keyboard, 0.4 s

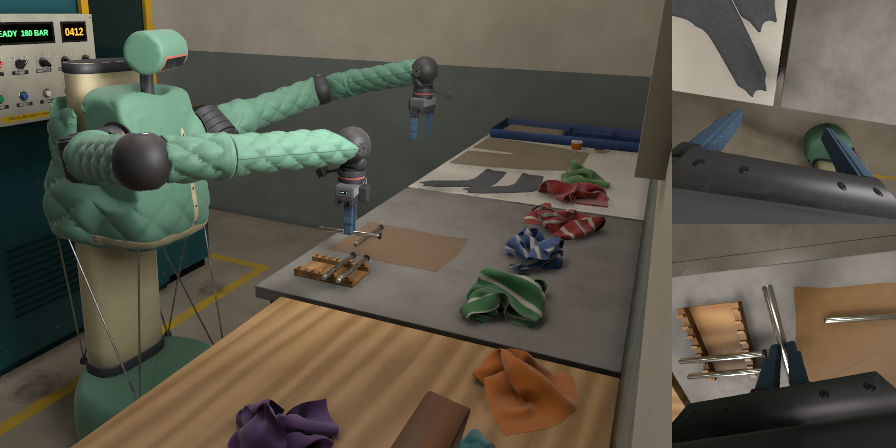R 44 517 1493, 0 100 0, 33 0 94, 11. L 293 397 2137, 0 100 0, -50 0 -86, 110. Base. Camera 1393, 1 32 95, 100 -2 0

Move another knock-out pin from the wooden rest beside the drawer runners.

R> d11 f1 w19 e14 x4
